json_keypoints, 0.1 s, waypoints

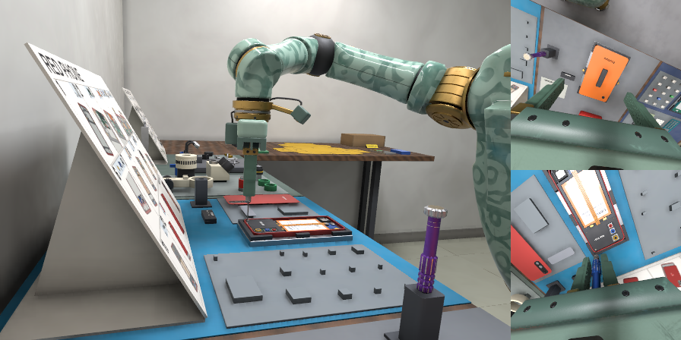R 559 -305 77, 0 0 -100, 38 93 0, 19. L 535 225 234, 0 0 -100, 0 100 0, 110. Base. Camera 807 268 221, -40 -90 -18, -91 40 5
{"right": {"points": [558.9, -305.9, 197.3, 551.6, -323.6, 77.2, 566.5, -287.3, 77.4]}, "left": {"points": [535.2, 224.6, 354.0, 534.9, 289.6, 234.0, 535.0, 159.6, 234.0]}, "base": [0.0, 0.0, 0.000]}

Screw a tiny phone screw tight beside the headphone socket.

{"right": {"points": [558.9, -306.2, 193.3, 552.3, -324.1, 73.2, 565.4, -287.1, 73.4]}, "left": {"points": [535.6, 224.2, 354.1, 535.4, 289.2, 234.2, 535.5, 159.2, 234.1]}, "base": [0.1, 0.7, 0.000]}
